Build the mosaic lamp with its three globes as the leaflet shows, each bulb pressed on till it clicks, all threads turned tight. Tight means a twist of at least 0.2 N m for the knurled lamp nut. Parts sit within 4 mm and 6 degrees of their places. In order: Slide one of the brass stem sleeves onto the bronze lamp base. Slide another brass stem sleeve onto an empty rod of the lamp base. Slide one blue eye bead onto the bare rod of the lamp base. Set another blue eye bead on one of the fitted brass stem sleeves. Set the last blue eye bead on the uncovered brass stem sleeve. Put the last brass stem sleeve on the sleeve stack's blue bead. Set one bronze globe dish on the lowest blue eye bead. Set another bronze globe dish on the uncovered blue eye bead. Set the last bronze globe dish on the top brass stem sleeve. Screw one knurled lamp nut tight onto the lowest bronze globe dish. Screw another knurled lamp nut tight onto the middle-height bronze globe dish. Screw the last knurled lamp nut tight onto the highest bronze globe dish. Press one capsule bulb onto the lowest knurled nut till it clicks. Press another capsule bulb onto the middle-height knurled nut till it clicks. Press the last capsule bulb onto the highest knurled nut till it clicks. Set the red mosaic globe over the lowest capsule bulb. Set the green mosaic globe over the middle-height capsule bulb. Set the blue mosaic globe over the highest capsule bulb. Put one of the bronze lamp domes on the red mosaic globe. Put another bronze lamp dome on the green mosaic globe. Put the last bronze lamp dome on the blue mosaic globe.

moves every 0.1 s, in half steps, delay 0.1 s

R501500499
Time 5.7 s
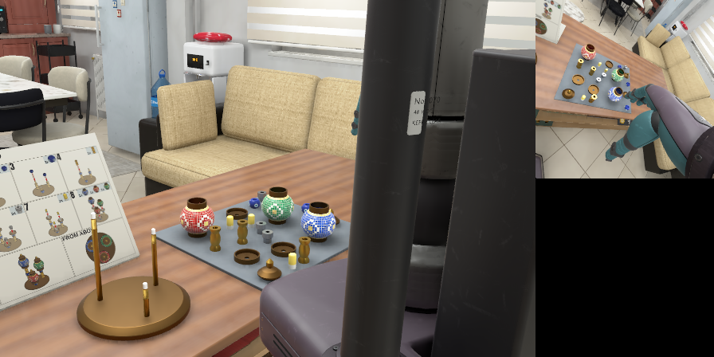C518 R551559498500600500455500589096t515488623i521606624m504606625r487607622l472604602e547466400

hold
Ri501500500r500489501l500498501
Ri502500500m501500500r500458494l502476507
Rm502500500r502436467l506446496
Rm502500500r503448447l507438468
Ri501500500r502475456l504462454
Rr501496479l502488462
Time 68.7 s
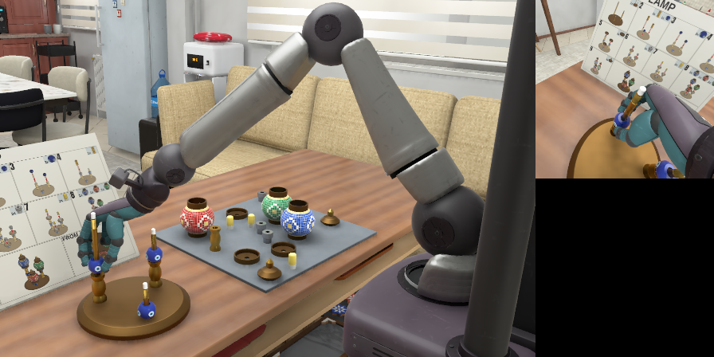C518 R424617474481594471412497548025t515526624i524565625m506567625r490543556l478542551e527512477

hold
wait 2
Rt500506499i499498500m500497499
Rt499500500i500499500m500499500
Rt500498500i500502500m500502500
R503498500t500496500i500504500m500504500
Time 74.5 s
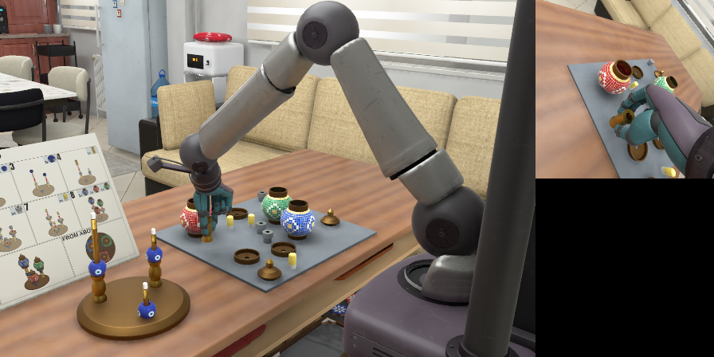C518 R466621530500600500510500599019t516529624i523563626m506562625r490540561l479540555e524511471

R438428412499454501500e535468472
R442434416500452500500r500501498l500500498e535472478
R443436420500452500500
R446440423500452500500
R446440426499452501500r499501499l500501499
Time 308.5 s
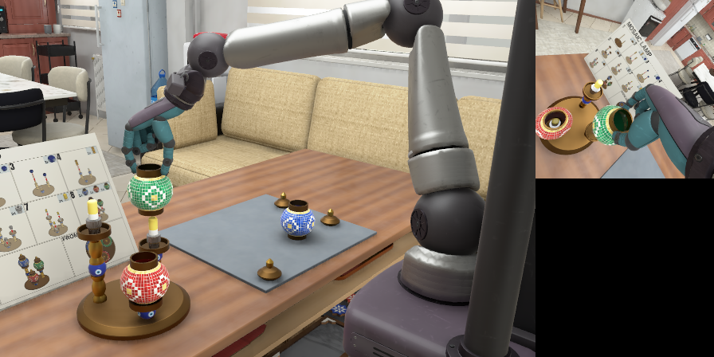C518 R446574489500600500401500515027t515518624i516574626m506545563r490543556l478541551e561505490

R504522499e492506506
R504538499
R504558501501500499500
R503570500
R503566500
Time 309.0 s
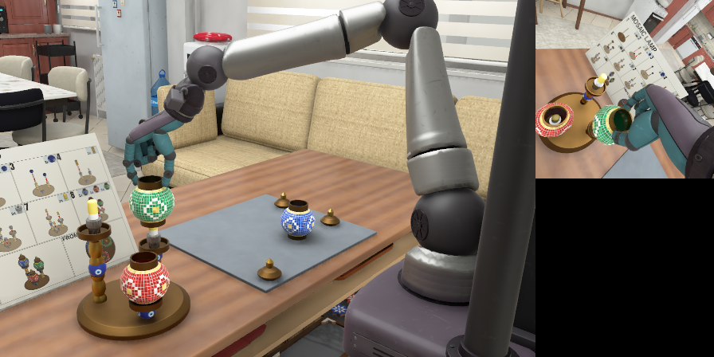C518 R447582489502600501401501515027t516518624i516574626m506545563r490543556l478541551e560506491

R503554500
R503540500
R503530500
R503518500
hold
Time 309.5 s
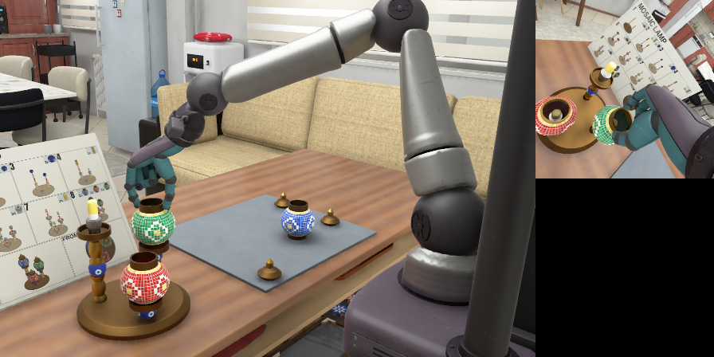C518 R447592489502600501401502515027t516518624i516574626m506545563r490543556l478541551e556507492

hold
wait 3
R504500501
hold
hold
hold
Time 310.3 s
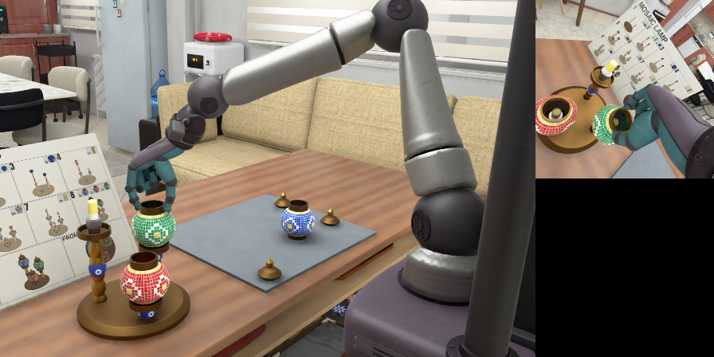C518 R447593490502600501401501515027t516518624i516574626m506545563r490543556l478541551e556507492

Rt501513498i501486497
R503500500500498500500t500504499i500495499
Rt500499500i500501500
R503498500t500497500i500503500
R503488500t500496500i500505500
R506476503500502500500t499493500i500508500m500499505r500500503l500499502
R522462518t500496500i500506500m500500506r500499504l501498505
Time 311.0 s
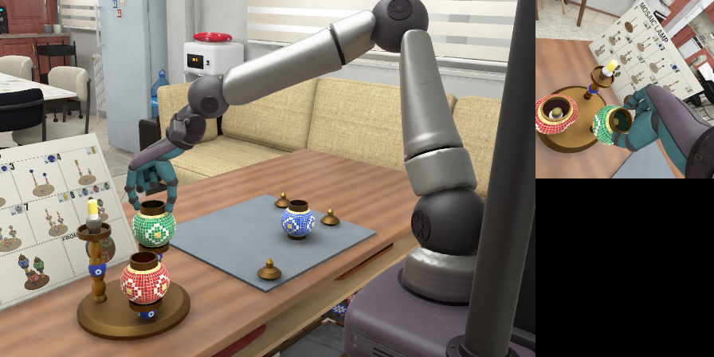C518 R447593490502600501401501514032t516515624i515578625m506545563r490543556l478541551e556508492

R545458540500504500500t500498500i500503500m500500506r500498507l500499504e552494506
R570476565500508500500m500500506r500499504e572496511
R588498582499510501500m500499505r500501504l500500502e581498511
R598518592500512500500m500499504r500500502e582502510
R602526596500514500500t500499500i500501500r500500502
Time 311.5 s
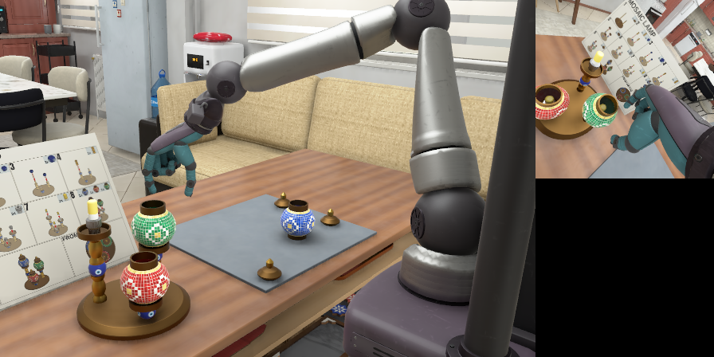C518 R456588499501600501402501518038t515511624i515583625m506544572r490541563l478540556e567506493

R604530597500516500500l501500502
R604530594499518501500r500500502
R604530594499518501500
R604530594500520500500r500499501l500500501e571516507
R604530594500520500500e568520507
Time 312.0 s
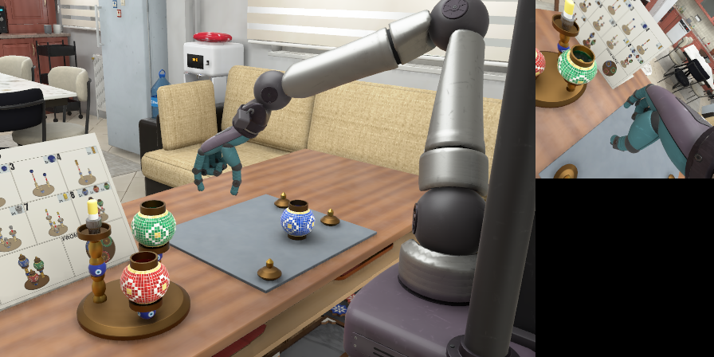C518 R477593519501600501404500529039t515510624i515584625m506543574r490541566l479540559e583507494

R602530596500520500500
R604530594500518500500
R604530594500518500500
R605530596500518500500
R602532596501516501500e564540514
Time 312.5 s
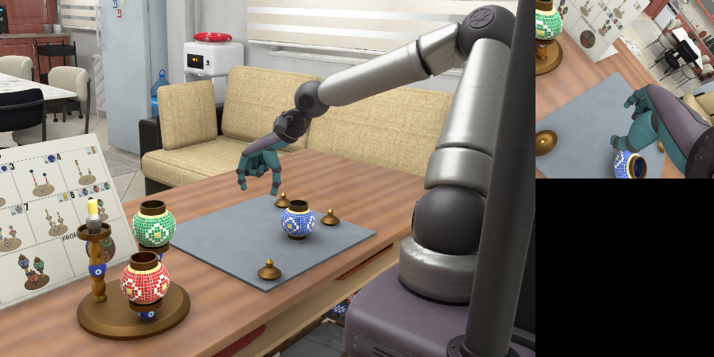C518 R498600539500600500409500542039t515510624i515584625m506543574r490540566l478540559e597512496

R599534593501514501500e563546519
R592538583500512500500e557548522
R570538562
R546536539
R523524519
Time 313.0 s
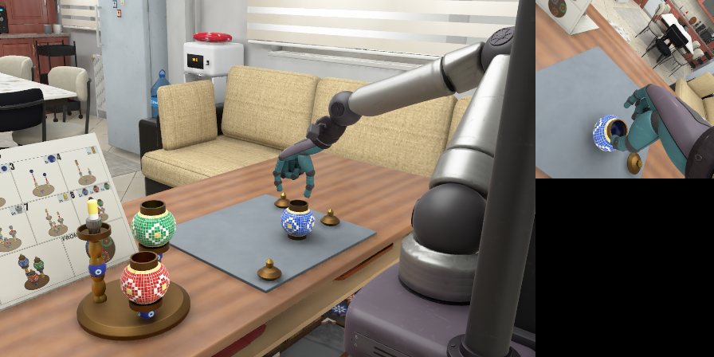C518 R517607557500600500414500551039t515510624i515584625m506543574r490540566l478540559e609521499

hold
hold
hold
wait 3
R499498496
hold
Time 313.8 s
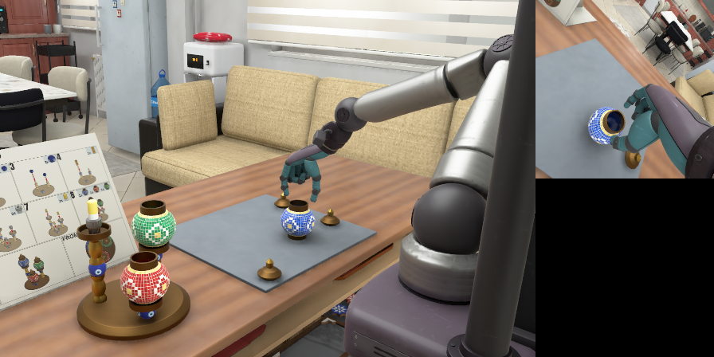C518 R520611560500600500414500551039t515510624i515584625m506543574r490540566l478540559e611523501

hold
hold
R499512496
R499524496t500505500i500495500
R499534496
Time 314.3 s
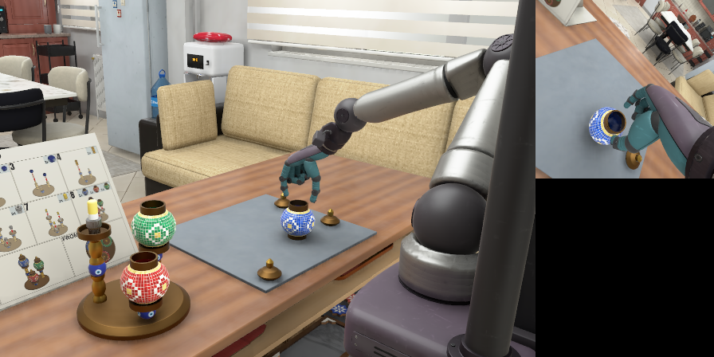C518 R520612560500600500414500551039t515510624i515584625m506543574r490540566l478540559e610523501

R499532496t500505500i500495500
R499522496t500504500i500495500
R500510497t500504500i500495500
Ri500495500
Rt500499500i500499500
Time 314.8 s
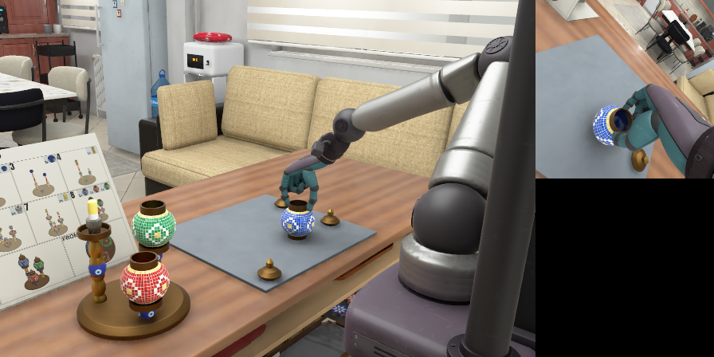C518 R519617559500600500414500551029t515516624i515577626m506543574r490540566l478540559e609524503

Rt500505500i500494499
Rt500512499i501487498m500500497r500500497l501500498
Rt501518497i502482496
R501496499m500500497r500500497l501500497
R501486499t501518496i502481496m500500497r500500497
R501468499i502482496m500500497l501500498
R500434497501502501500m500500497r500500497l500500498
R497404494t501518497m500500497l500500498
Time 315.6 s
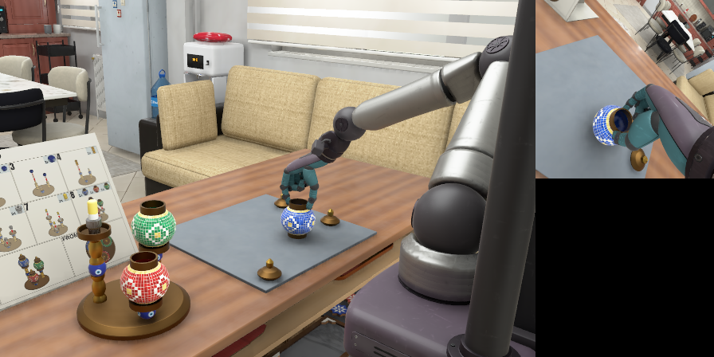C518 R520615559500600500414500551026t515518624i515574625m506543569r490540562l479540556e609524502

R483382483500498500500m500500497r500501497l500500498e505466460
R468378469500496500500e496464460
R447392449500494500500m500500497r500501498l500501498e480460464
R428412431500494500500e464456468
R412436418500492500500m500501498r500501498
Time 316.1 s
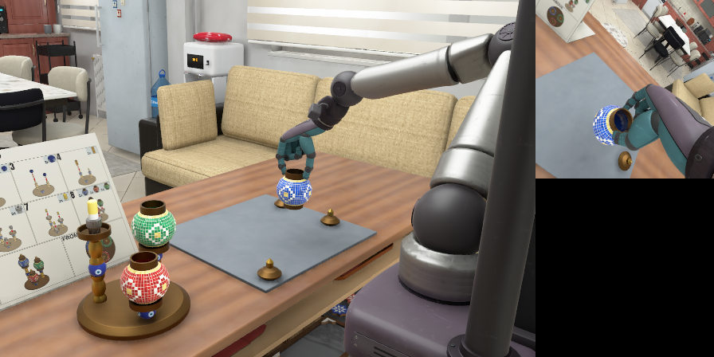C518 R516596557500600500414499551026t515518624i515574625m506543565r490541558l479540553e609517494

R404450413500492500500
R401458410500490500500m500501499r500501499l500501499
R399460408500490500500
R401460407500488500500
R401460407500488500500r499501499e439476491
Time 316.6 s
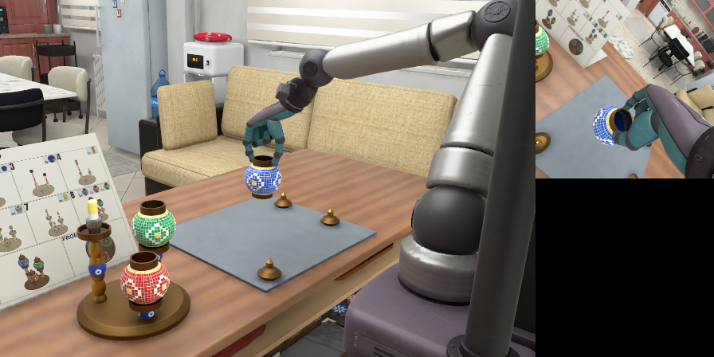C518 R496583538500600501411500545027t515518624i515574625m506545563r490542556l478541551e598508489

R402460408499488501500
R401460410499488501500
R401460410499488501500
R401460407500486500500
R402460408501488501500
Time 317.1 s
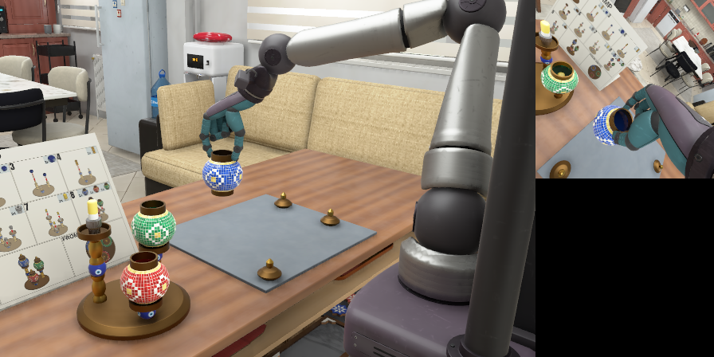C518 R475575520500600500407500537027t515518624i515574625m506545562r489543556l478542551e584503487

R402460408501488501500e426496499
R402460408501488501500e424502504
R401458410499488501500
R401460410499488501500
R402460408500490500500
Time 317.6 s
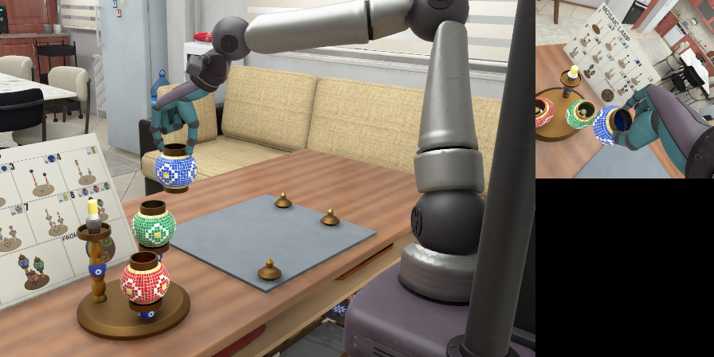C518 R454567501500600500404500528027t515518624i515574625m506545562r489543556l478542551e569502487

R402460408501490501500
R402460408501492501500e404520493
R405468411501492501500
R411478417499494501500
R432496438
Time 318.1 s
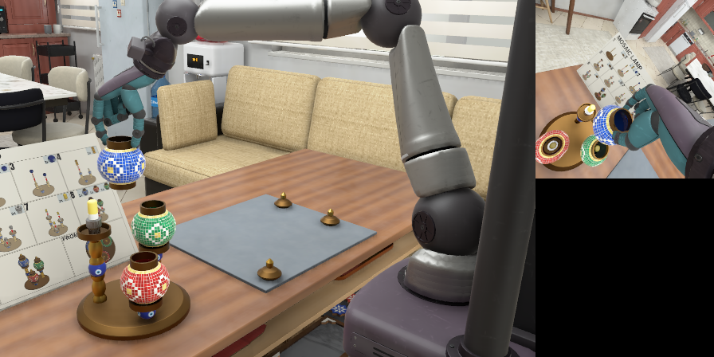C518 R435560484500600500403500522027t515518624i515574625m506545562r489543556l478542551e549506486

R458510460
R483514483501498501500
hold
hold
hold
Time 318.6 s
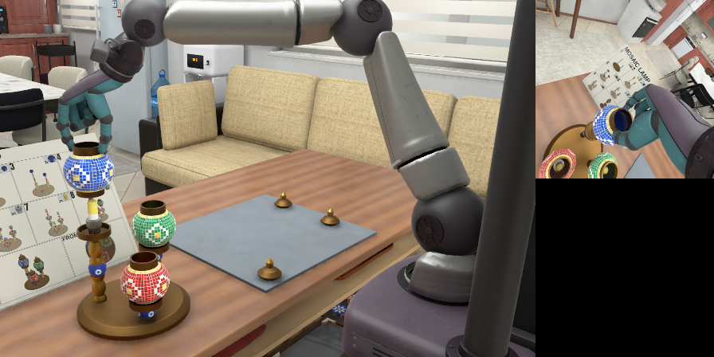C518 R424561474500600500402500520027t515518624i515574625m506545562r489543556l478542551e540509484

hold
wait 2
R506496500
R507496501
hold
hold
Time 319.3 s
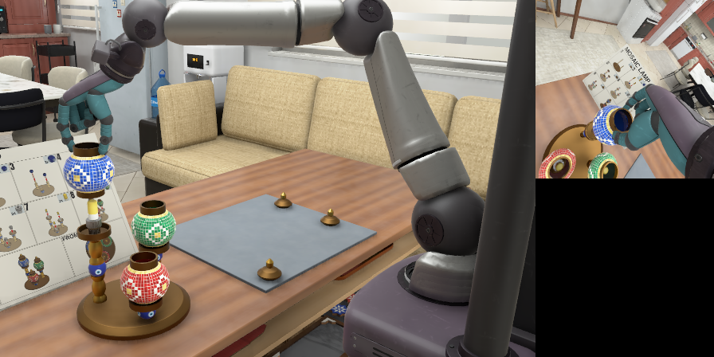C518 R424561474500600501402499519027t515518624i515574625m506545562r489543556l478542551e540508484

hold
R501504499500500497500
R501514499
R501530499501500496500
R503546500
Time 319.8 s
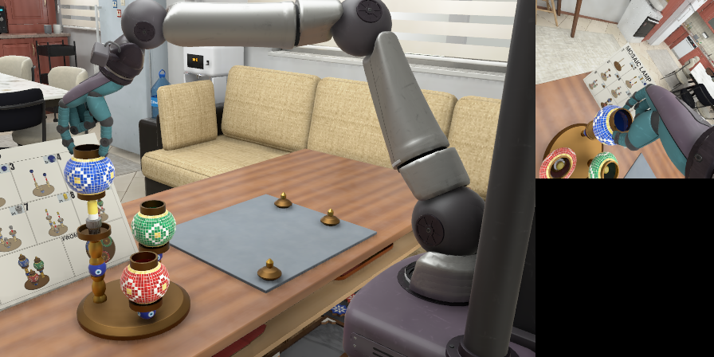C518 R424562474501600501402501519027t515518624i515574625m506545562r489543556l478542551e539509484

R503560500
R504566501e492510511
R504560499e493510513
R506548500e493510510
R503534500
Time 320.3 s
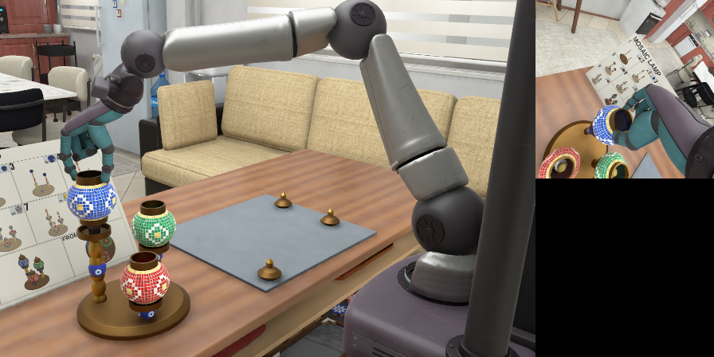C518 R424575473502600501402502519027t515518624i515574625m506545562r489543556l478542551e538510486

R503526500
R503514500
hold
R503500500
hold
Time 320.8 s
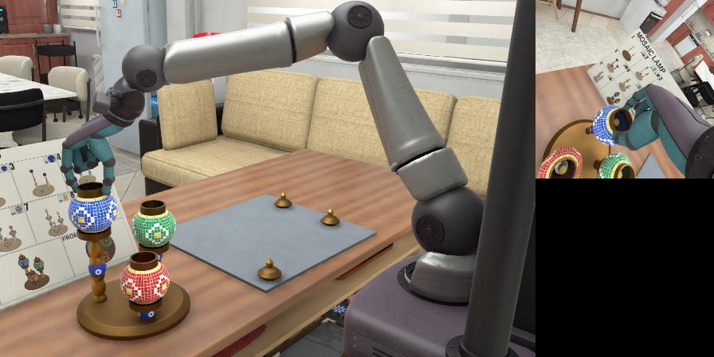C518 R424579473502600501402501519027t515518624i515574625m506545562r489543556l478542551e537511486

hold
Rt501509499i501491499
Rt500501500i500500501
Rt500498500i500502500
Rt500496500i500504500
R503490500t500493500i500507500m500499503r500499502l500499501
R504476501t500501500i500495500m500499512r501498510l501497509
R514450505t500502500i500492500
R530434512500504500500t500503500i500494500m500500506r500499505l501499504
R563452524500508500500t500499500i500501500m500500502r500500502l500500502
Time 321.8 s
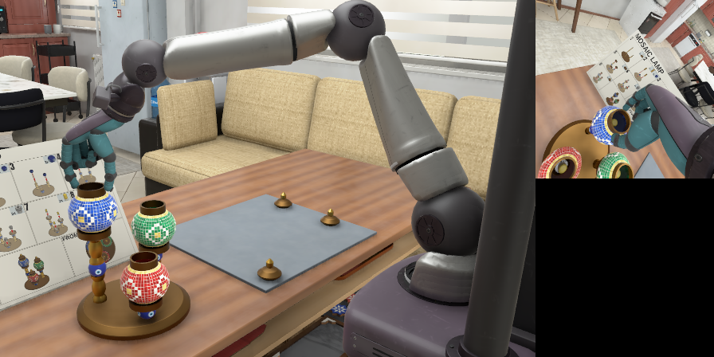C518 R424577473502600501402502519032t515513625i515577626m506543570r490541561l478539556e538510486

R593488536499514501500t500497500i500507500m500500501e586460489
R611524543499518501500t500496500i500509500
R617544549500522500500t500507500i500494500r500500501
R617554546500524500500t500513500i500492500
R617558546500526500500t500504499i500497499
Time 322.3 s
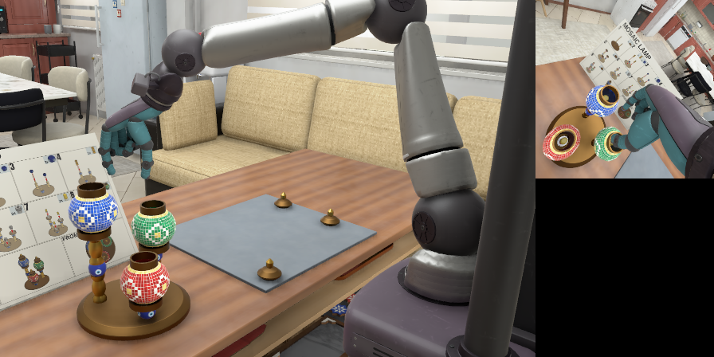C518 R441574481501600501404501529033t515513625i515579626m506543574r490540566l478539560e555502482

R617558546500528500500t501510498i501491498m500500498r500500499l501501498
R618558547500530500500t500500499i500497500m500501500r499500500l501500500e561470434
R618558547499532499500t500507499i500491499m500500499r500500499l500500499
R618558547499532499500t500510498i501489497m500500497r500500497l500500498
R617558546500532500500t500498501i499500500m500500501r500500501l500500501
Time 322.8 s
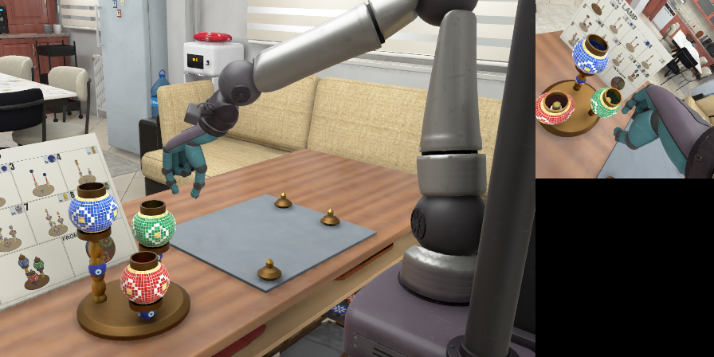C518 R465586491501600500412500548017t515524623i515568625m506544573r490540566l479539559e569495469

R617558546500530500500t500502500i500497499m500500501r499500500l501500500
R617558546500528500500t500494502i499506502m500500503r500500502l500500502
R617558546500528500500t500504500i500497500m499500500r500500499l500501500
R605564543500524500500t500498501i500504501m500500501r500500501l500500501
R594570538500522500500
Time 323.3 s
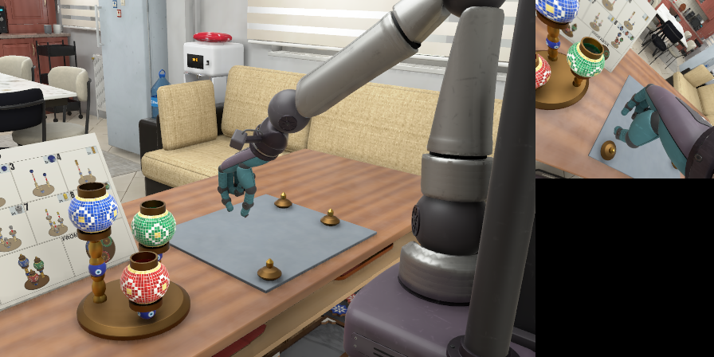C518 R489599500500600500424500565013t515526624i515566625m506543574r490540565l479539559e574492455

R570570526500516500500r500500501
R546562516500510500500
R527556507500506500500
R518552504500504500500
R514550503500504500500e490514565
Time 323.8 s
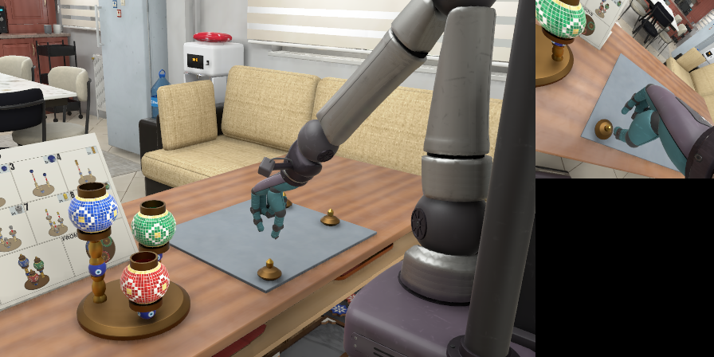C518 R502612506500600500432500573015t515525624i516568625m506543575r490540566l479539560e570492457

R509546503
R504542501
R501528501
R500514500
hold
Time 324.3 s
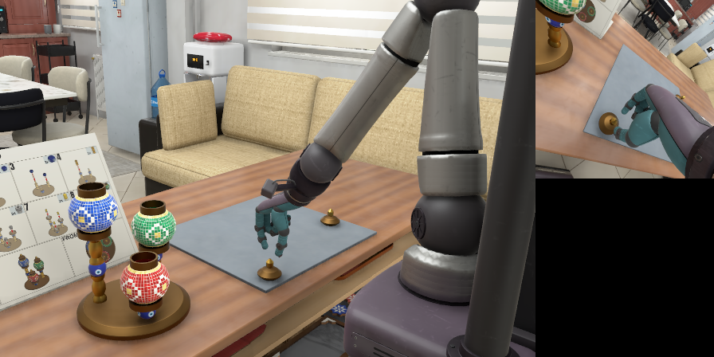C518 R504622507500600500433501575015t515525624i516568625m506543575r490540566l479539560e568495471

hold
hold
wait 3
R499500499
hold
hold
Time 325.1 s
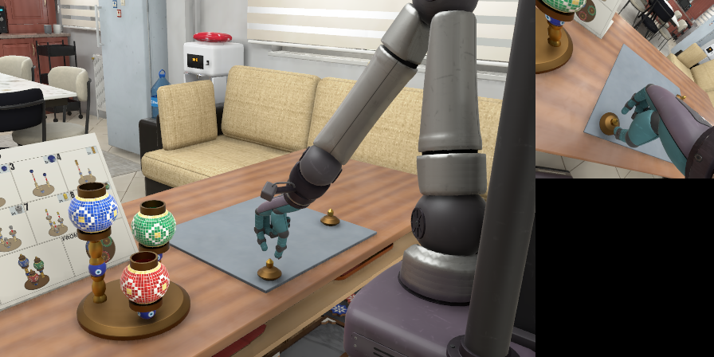C518 R504622506500600500433500574015t515525624i516568625m506543575r490540566l479539560e569496472

hold
R501516501
R503532503t500506500i500496500
R503542503
R501540501
